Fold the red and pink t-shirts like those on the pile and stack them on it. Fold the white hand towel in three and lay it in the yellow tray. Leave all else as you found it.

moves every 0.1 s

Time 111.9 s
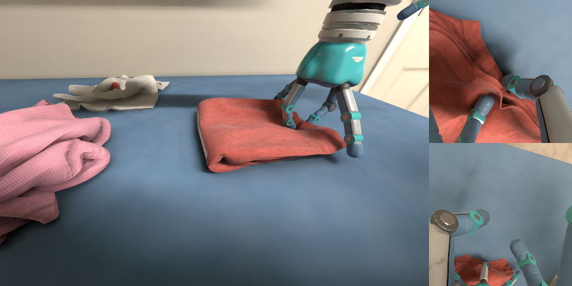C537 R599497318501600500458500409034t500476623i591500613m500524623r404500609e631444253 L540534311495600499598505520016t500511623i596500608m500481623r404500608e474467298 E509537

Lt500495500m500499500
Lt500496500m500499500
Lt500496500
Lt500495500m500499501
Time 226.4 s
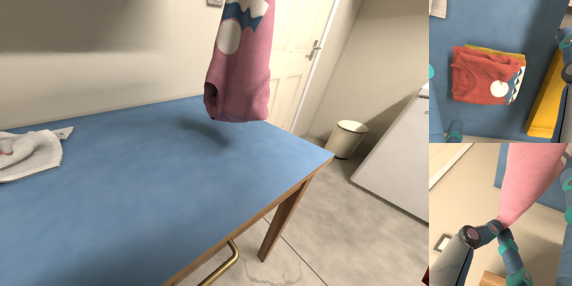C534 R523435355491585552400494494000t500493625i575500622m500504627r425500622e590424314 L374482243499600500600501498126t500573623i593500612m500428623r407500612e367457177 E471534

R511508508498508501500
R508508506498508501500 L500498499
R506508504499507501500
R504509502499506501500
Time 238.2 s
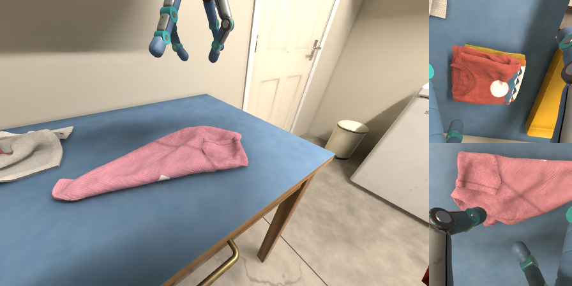C534 R494506321500600500408500539041t500473623i592500612m500527623r406500611e565450331 L374482243499600500600501498126t500573623i593500612m500428623r407500612e367457178 E471534

R522524505500482500500
R521525505500482500500
R521525504500483499500r498500498
R520525503500483499500
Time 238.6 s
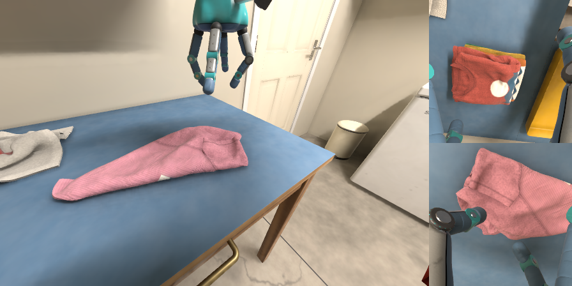C534 R502515323500600500401500517041t500473623i592500612m500527623r406500610e574456332 L374482243499600500600501498126t500573623i593500612m500428623r407500612e367457178 E471534

R518524503500485500500
R517524503500487500500
R515525501500488500500
R513525501500490500500
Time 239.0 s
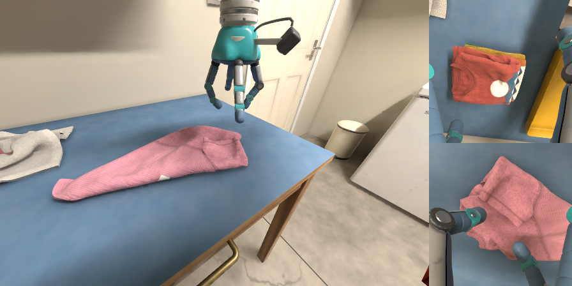C534 R510528324500600500400500494041t500473623i592500612m500527623r406500611e581462331 L374482243499600500600501498126t500573623i593500612m500428623r407500612e367457178 E471534

R512524501500492500500
R510523501501493500500
R509522500501493500500e505508499
R508520500500494500500
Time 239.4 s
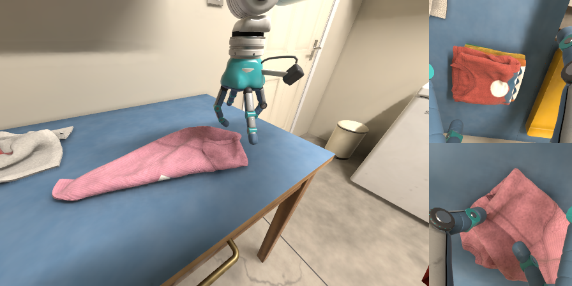C534 R514538324500600500401500483041t500473623i592500612m500527623r406500611e584467331 L374482243499600500600501498126t500573623i593500612m500428623r407500612e367457178 E471534

R507518500500495500500
R506515500500496500500
R503508499500497500500
R501502500
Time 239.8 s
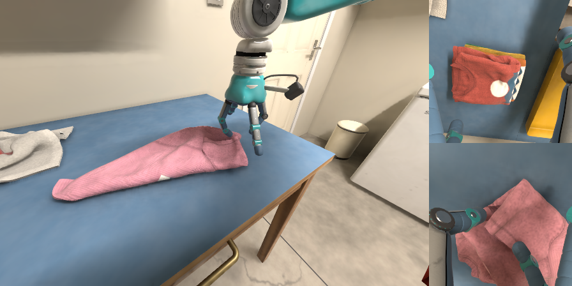C534 R516544325500600500402500478041t500473623i592500612m500527623r406500611e585470330 L374482243499600500600501498126t500573623i593500612m500428623r407500612e367457178 E471534

hold
hold
R500502499
R499506499500499500500
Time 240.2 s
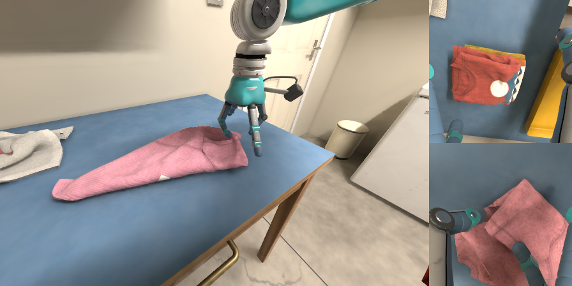C534 R516545325500600500402500478041t500473623i592500612m500527623r406500611e585470330 L374482243499600500600501498126t500573623i593500612m500428623r407500612e367457178 E471534

R499511500500498500500
R499514500500497500500
R498516500500497500500
R498516500500497501500
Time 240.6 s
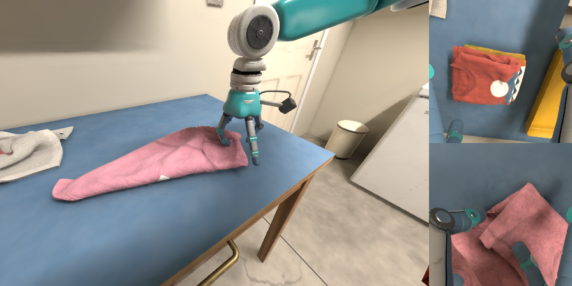C534 R515552325500600500404500474041t500473623i592500612m500527623r406500611e584474331 L374482243499600500600501498126t500573623i593500612m500428623r407500612e367457178 E471534

R499512500500498501500
R499508500501498500500
R499504499
R500501499
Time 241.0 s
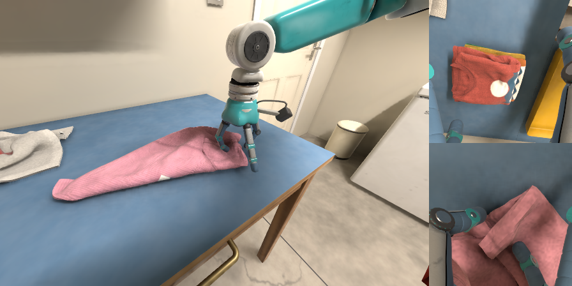C534 R515555325500600500404500471041t500473623i592500612m500527623r406500611e583477331 L374482243499600500600501498126t500573623i593500612m500428623r407500612e367457178 E471534

hold
hold
Rt500504500m500497500
Rt500505500m500496500
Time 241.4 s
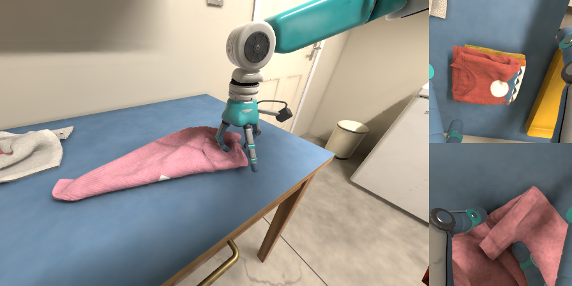C534 R515555325500600500404500471038t500474623i592500612m500526623r406500611e583477331 L374482243499600500600501498126t500573623i593500612m500428623r407500612e367457178 E471534

Rt500505500
Rt500505500m500496500
Rt500505500m500496500
Rt500505500
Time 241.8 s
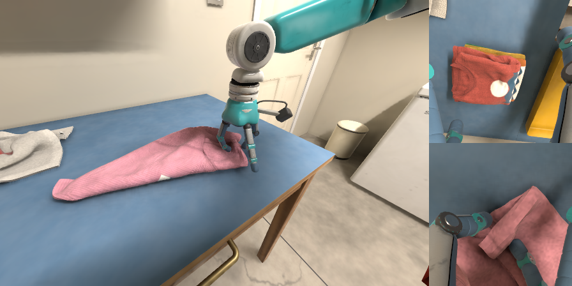C534 R515555325500600500404500471028t500481623i592500612m500522623r406500611e583477331 L374482243499600500600501498126t500573623i593500612m500428623r407500612e367457178 E471534

Rt500505500m500496500
Rt500505500m500496500
Rt500505500m500496500
Rt500505500m500496500
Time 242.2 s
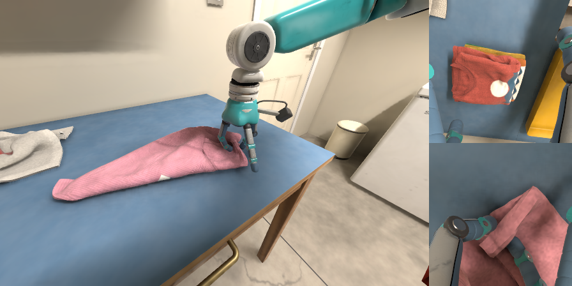C534 R515555325500600500404500471018t500487623i592500612m500518623r406500611e583477331 L374482243499600500600501498126t500573623i593500612m500428623r407500612e367457178 E471534

Rt500505500m500496500
Rt500505500m500496500
Rt500505500m500496500
Rt500505500m500495500
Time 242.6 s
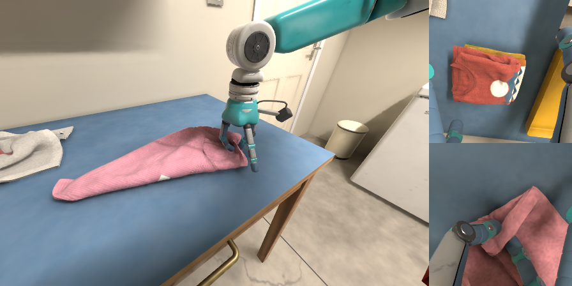C534 R515555325500600500404500471009t500492623i592500612m500514623r406500611e583477331 L374482243499600500600501498126t500573623i593500612m500428623r407500612e367457178 E471534

Rt500505500m500495500
Rt500505500m500495500
Rt500505500m500495500
Rt500505500m500494500
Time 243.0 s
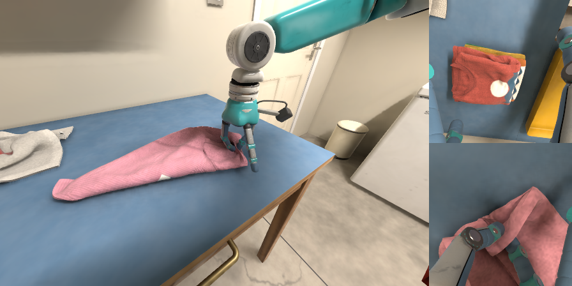C534 R515555325500600500404500471001t500496624i592500612m500511624r406500610e583477331 L374482243499600500600501498126t500573623i593500612m500428623r407500612e367457178 E471534

Rt500505499m500493499
Rm500491500
Rt500509495m500486495r498500498
Rt500521487i502500499m500473481r501500500
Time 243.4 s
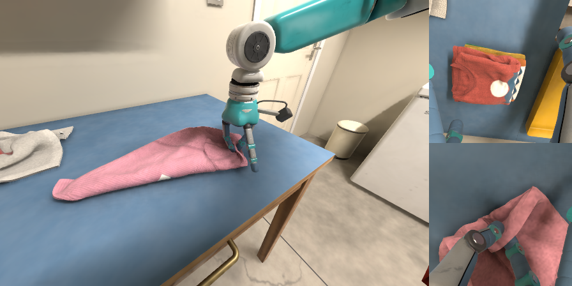C534 R515555325500600500404500471000t500496626i592500612m500509627r406500611e583477331 L374482243499600500600501498126t500573623i593500612m500428623r407500612e367457178 E471534

Rt500530477i499500501m500462465r503500502
Rt500532473i496500503m500459459r505500504
Rt500531474i494500504r504500503
Ri494500504m500458460r503500502
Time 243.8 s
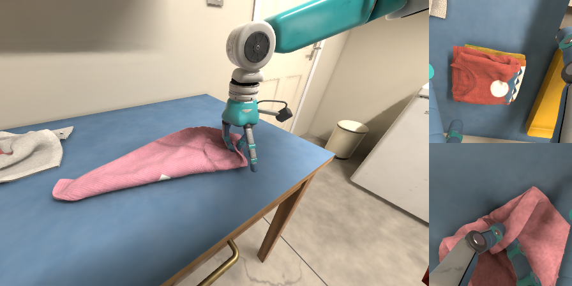C534 R515555325500600500404500471000t500498625i588500615m500510626r413500616e583477331 L374482243499600500600501498126t500573623i593500612m500428623r407500612e367457178 E471534

Ri494500504r502500501
Ri494500504
Ri494500503r499500499
Ri495500503
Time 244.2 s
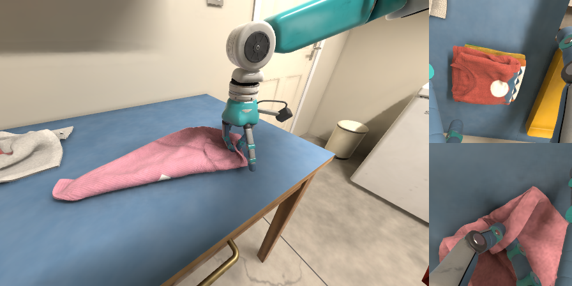C534 R515555325500600500404500471000t500498625i581500619m500510626r419500620e583477331 L374482243499600500600501498126t500573623i593500612m500428623r407500612e367457178 E471534

Ri496500502r497500498
Ri496500502
hold
Ri497500501
hold
R500497499i498500501
R500492499500499500500
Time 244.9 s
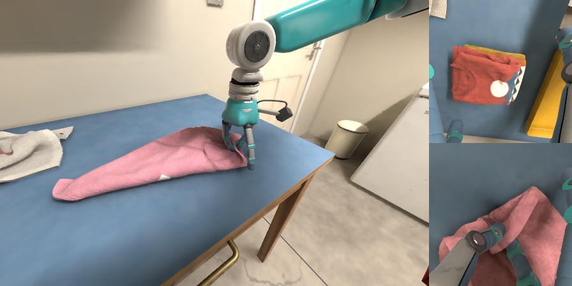C534 R515555325500600500404500471000t500498625i576500622m500510626r418500620e583477331 L374482243499600500600501498126t500573623i593500612m500428623r407500612e367457178 E471534

R499486499500497500500
R499479498500495500500
R498473497500494500500
R497468497500493500500
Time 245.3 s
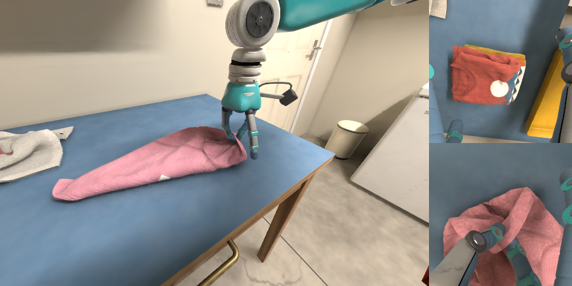C534 R514547324500600500406500465000t500498625i575500622m500510626r418500620e583472331 L374482243499600500600501498126t500573623i593500612m500428623r407500612e367457178 E471534

R497465498500492500500e499480500
R498467498499492500500e500479500
R498470498499493500500
R499476498500495500500
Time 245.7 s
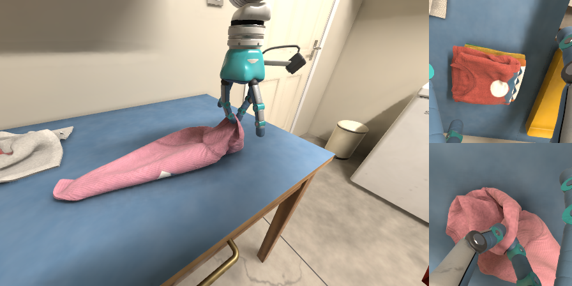C534 R513532324500600499411500454000t500499624i575500622m500510626r418500619e583464331 L374482243499600500600501498126t500573623i593500612m500428623r407500612e367457178 E471534

R499482498500496500500
R500490498
R500496499
hold
hold
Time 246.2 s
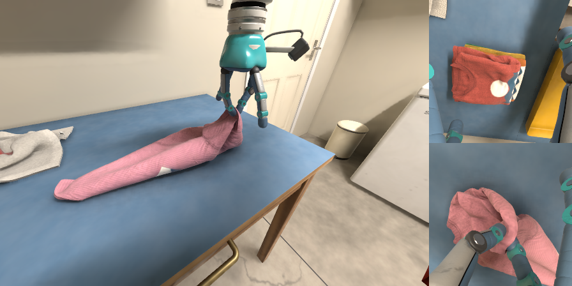C534 R512529323500600499412500452000t500499624i575500622m500510626r418500619e583462331 L374482243499600500600501498126t500573623i593500612m500428623r407500612e367457178 E471534

Rt500529475
hold
hold
R500500499
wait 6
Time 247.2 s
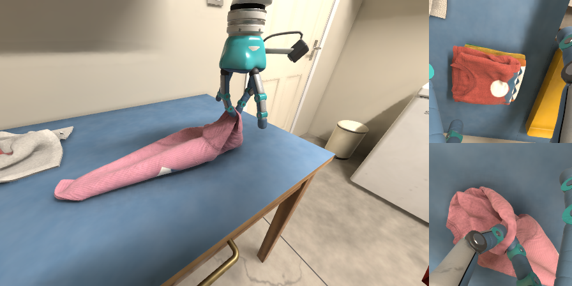C534 R512530323500600499412500452000t500499624i575500622m500510626r417500619e583462331 L374482243499600500600501498126t500573623i593500612m500428623r407500612e367457178 E471534

R498492499500498500500
R496486498500495500500
R494482497501493500500
R493481497501492500500t500528476
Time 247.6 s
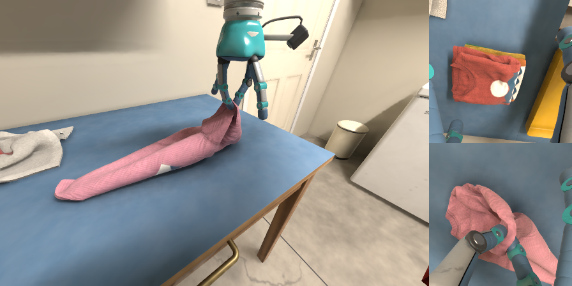C534 R510524323500600500416500445000t500500623i575500622m500510626r417500619e582460331 L374482243499600500600501498126t500573623i593500612m500428623r407500612e367457178 E471534

R493479497500492500500
R492478497500491500500
R491475497500490500500
R491473497500489500500
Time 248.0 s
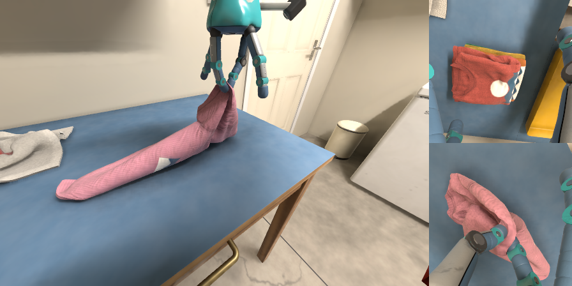C534 R506515322500600500425500434000t500500623i575500622m500510626r417500619e579456331 L374482243499600500600501498126t500573623i593500612m500428623r407500612e367457178 E471534

R490470496500488500500
R489467496500487500500
R488464496500486500500
R487462495500485500500e487483498
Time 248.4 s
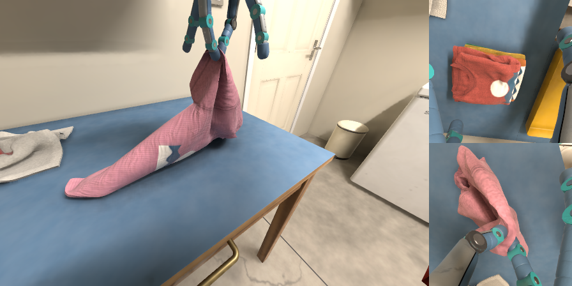C534 R501501320500600500439500421000t500500623i575500622m500510626r417500619e574451330 L374482243499600500600501498126t500573623i593500612m500428623r407500612e367457178 E471534

R487460495500484500500e485482497
R487458496501483500500e484481496
R487457497501482500500e484483496
R487456497500481500500e483482495
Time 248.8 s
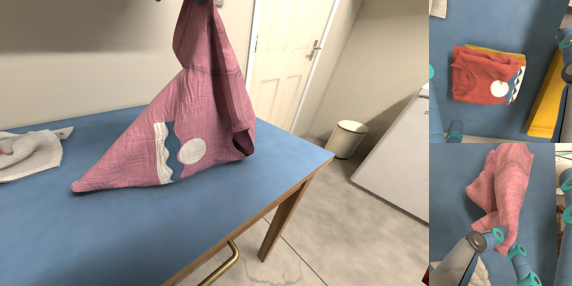C534 R496485319500600501458500409000t500500623i575500622m500510626r417500619e567443329 L374482243499600500600501498126t500573623i593500612m500428623r407500612e367457178 E471534

R487456496500481500500t500527477
R488456496500482500500e483478491
R489457497500482500500e486472487
R489457497500482500500e488467483
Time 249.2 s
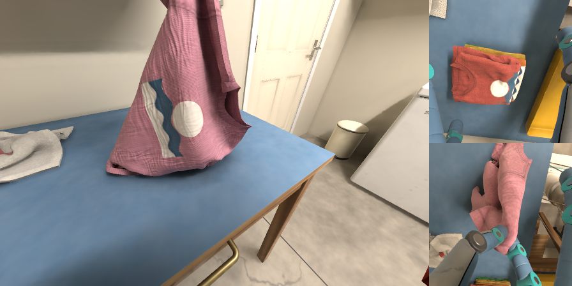C534 R490465318500600500488500401000t500500623i575500622m500510626r417500619e560433325 L374482243499600500600501498126t500573623i593500612m500428623r407500612e367457177 E471534

R490459497500483500500e488468482
R490462497500484500500e488471481
R491465498500485500500e488476482
R492467498501486500500e488479483
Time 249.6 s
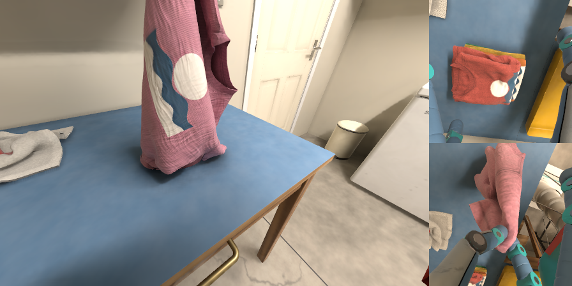C534 R486449317500600500512500401000t500500623i575500622m500510626r417500619e555420317 L374482243499600500600501498126t500573623i593500612m500428623r407500612e367457178 E471534

R494469499501488500500e489482484
R495472499500489500500e490483485
R495475499500490500500e490486486
R495477498500490500500e490489487
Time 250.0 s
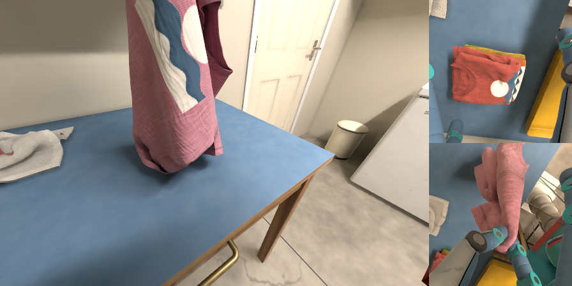C534 R483438317500600500527500404000t500500623i575500622m500510626r417500619e550413310 L374482243499600500600501498126t500573623i593500612m500428623r407500612e367457178 E471534

R496480499500491500500e490491488
R496482499500493500500e491491488
R497483499500494500500e491493490
R498485499500494500500e492496492
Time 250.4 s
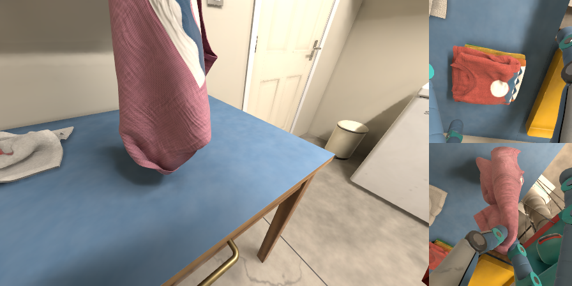C534 R482431317500600500538500407000t500500623i575500622m500510626r417500619e546410305 L374482243499600500600501498126t500573623i593500612m500428623r407500612e367457178 E471534

R499490499500496500500
hold
hold
hold
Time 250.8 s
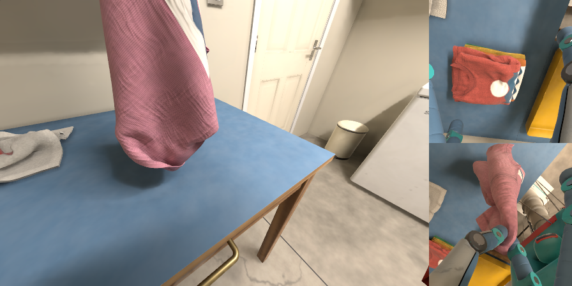C534 R481429317500600500540500408000t500500623i575500622m500510626r417500619e544409304 L374482243499600500600501498126t500573623i593500612m500428623r407500612e367457177 E471534

hold
hold
hold
hold
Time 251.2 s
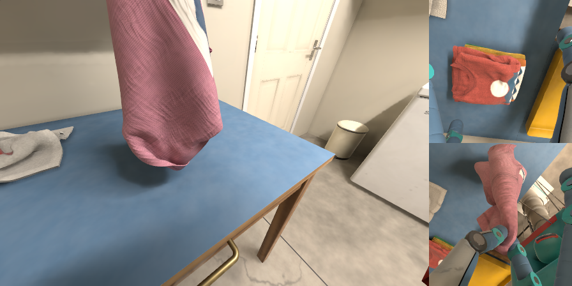C534 R481429317500600500540500408000t500500623i575500622m500510626r417500619e544409304 L374482243499600500600501498126t500573623i593500612m500428623r407500612e367457178 E471534

hold
hold
hold
hold
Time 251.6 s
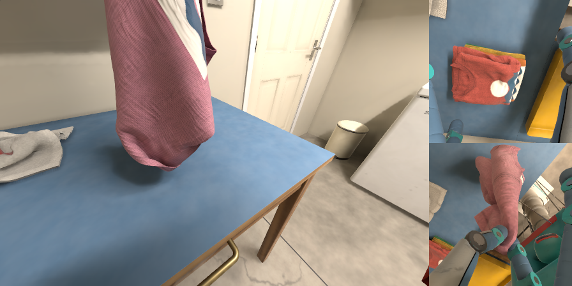C534 R481429317500600500540500408000t500500623i575500622m500510626r417500619e544409304 L374482243499600500600501498126t500573623i593500612m500428623r407500612e367457178 E471534

hold
hold
hold
hold
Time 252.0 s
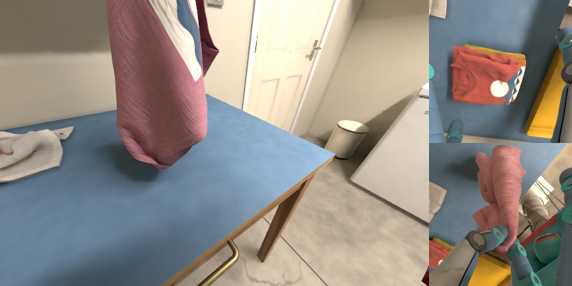C534 R481429317500600500540500408000t500500623i575500622m500510626r417500619e544409304 L374482243499600500600501498126t500573623i593500612m500428623r407500612e367457178 E471534

hold
hold
hold
hold
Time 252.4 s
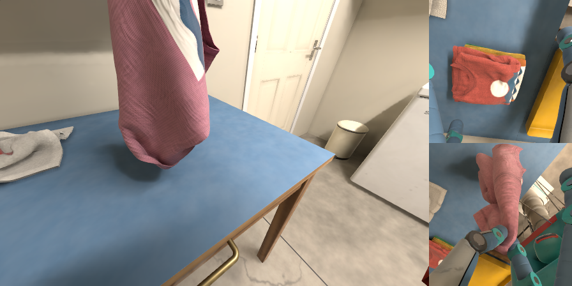C534 R481429317500600500540500408000t500500623i575500622m500510626r417500619e544409304 L374482243499600500600501498126t500573623i593500612m500428623r407500612e367457178 E471534

hold
hold
hold
hold
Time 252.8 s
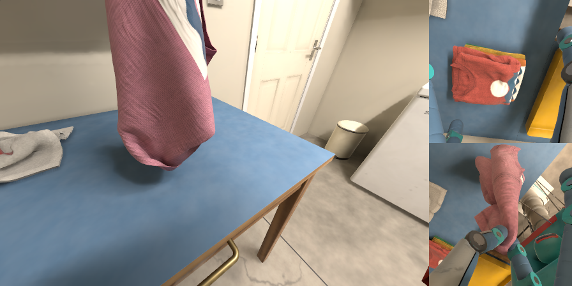C534 R481429317500600500540500408000t500500623i575500622m500510626r417500619e544409304 L374482243499600500600501498126t500573623i593500612m500428623r407500612e367457178 E471534

hold
hold
hold
hold
hold
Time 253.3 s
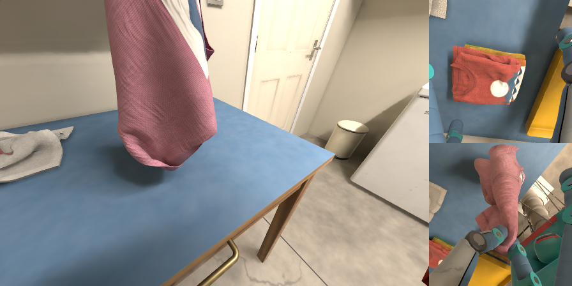C534 R481429317500600500540500408000t500500623i575500622m500510626r417500619e544409304 L374482243499600500600501498126t500573623i593500612m500428623r407500612e367457178 E471534

hold
hold
hold
hold
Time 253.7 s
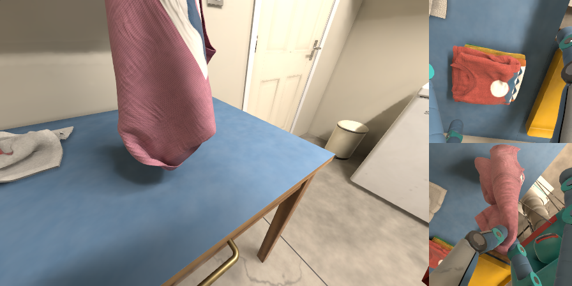C534 R481429317500600500540500408000t500500623i575500622m500510626r417500619e544409304 L374482243499600500600501498126t500573623i593500612m500428623r407500612e367457178 E471534

hold
hold
hold
hold
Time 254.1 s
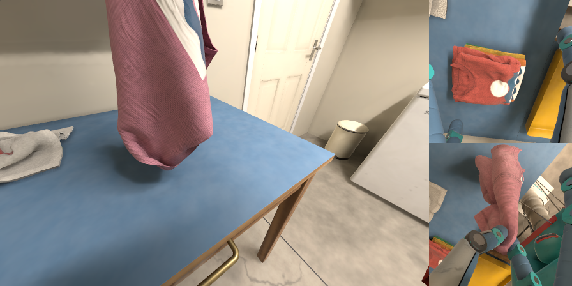C534 R481429317500600500540500408000t500500623i575500622m500510626r417500619e544409304 L374482243499600500600501498126t500573623i593500612m500428623r407500612e367457178 E471534

hold
hold
hold
hold
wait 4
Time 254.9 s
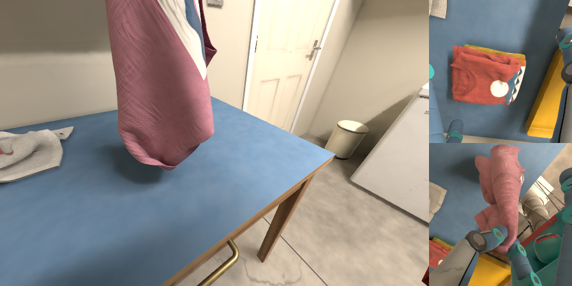C534 R481429317500600500540500408000t500500623i575500622m500510626r417500619e544409304 L374482243499600500600501498126t500573623i593500612m500428623r407500612e367457178 E471534

hold
hold
hold
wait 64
R498499499501499501500
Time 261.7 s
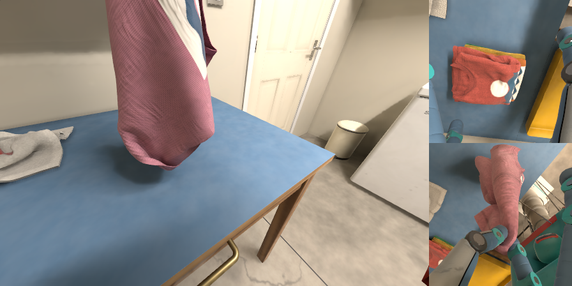C534 R481429317500600500540500408000t500501623i575500622m500510626r417500619e544409304 L374482243499600500600501498126t500573623i593500612m500428623r407500612e367457178 E471534

R488499497502497503500
R478499494502494505500
R473499493503492505500
R472500493503492506500
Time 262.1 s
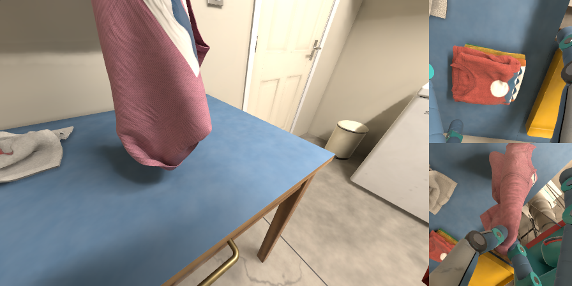C534 R473430315494600503547505412000t500501623i575500622m500510626r417500619e540410302 L374482243499600500600501498126t500573623i593500612m500428623r407500612e367457178 E471534

R473500493503492506500
R475501493503492506500
R475501493503492506500e489501494
R475501493503492507500e489501494
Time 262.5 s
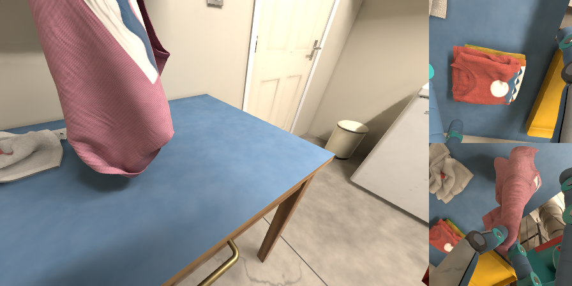C534 R460431313484598506557514419000t500501623i575500622m500510626r417500619e533411300 L374482243499600500600501498126t500573623i593500612m500428623r407500612e367457177 E471534

R476501493503492506500e490502495
R477502493503492506500e489503496
R476502493503493505500
R474503492503494504500
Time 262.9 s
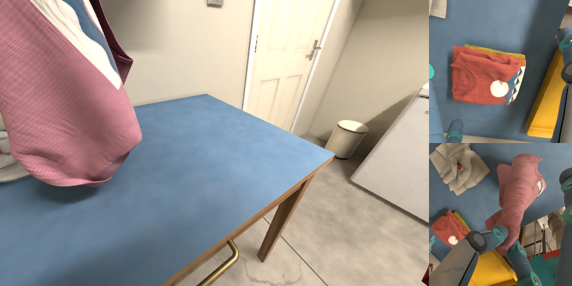C534 R449432310475597508564522427000t500501623i575500622m500510626r417500619e528412298 L374482243499600500600501498126t500573623i593500612m500428623r407500612e367457177 E471534

R474504492503494503500
R475506492502494502500
R481507494502494502500
R488508496503495503500
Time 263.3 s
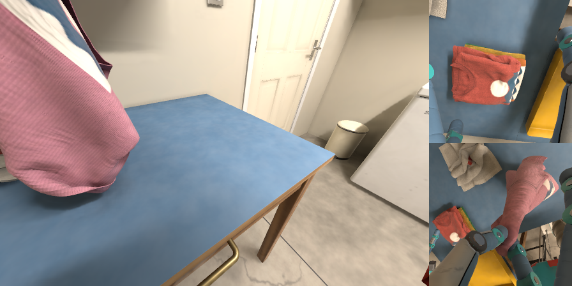C534 R440435307471595509570527434000t500501623i575500622m500510626r417500619e520415294 L374482243499600500600501498126t500573623i593500612m500428623r407500612e367457178 E471534

R499510498501496500500
R509513500500498497500
R517516501499498496500
R523519502499498496500e524499520
